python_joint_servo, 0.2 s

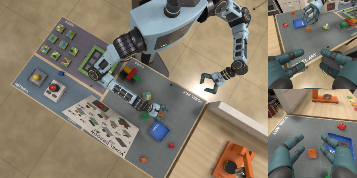R joints -15 43 -12 119 52 -38 69, 457 -175 93, 62 52 -59, 65 -76 0, 44, tips 19 -30 131, 19 30 132, -19 30 131, -19 -30 131. L joints 22 53 -35 113 96 -65 34, 412 102 169, 2 -77 -64, -100 -2 0, 34, tips 19 25 109, 19 -25 110, -19 -25 110, -19 25 110. Torso joints 781. Base. Camera 356 -337 1115, -14 6 -99, 47 88 -1
right.servo_j([-0.269, 0.743, -0.206, 2.084, 0.915, -0.663, 1.206])
right.gripper.move(0.044)
right.move_thumb(0.019, -0.030, 0.131)
right.move_index(0.019, 0.030, 0.132)
right.move_middle(-0.019, 0.030, 0.131)
right.move_ring(-0.019, -0.030, 0.131)
left.servo_j([0.384, 0.932, -0.613, 1.981, 1.672, -1.128, 0.592])
left.gripper.move(0.034)
left.move_thumb(0.019, 0.025, 0.109)
left.move_index(0.019, -0.025, 0.110)
left.move_middle(-0.019, -0.025, 0.110)
left.move_ring(-0.019, 0.025, 0.110)
torso.move(0.781)
base.move(0.000, 0.000, 0.000)

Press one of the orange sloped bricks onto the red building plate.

right.servo_j([-0.266, 0.714, -0.254, 1.999, 0.914, -0.594, 1.146])
right.gripper.move(0.045)
right.move_thumb(0.019, -0.031, 0.131)
right.move_index(0.019, 0.030, 0.131)
right.move_middle(-0.019, 0.031, 0.131)
left.move_index(0.019, -0.025, 0.109)
left.move_middle(-0.019, -0.025, 0.111)
left.move_ring(-0.019, 0.026, 0.109)
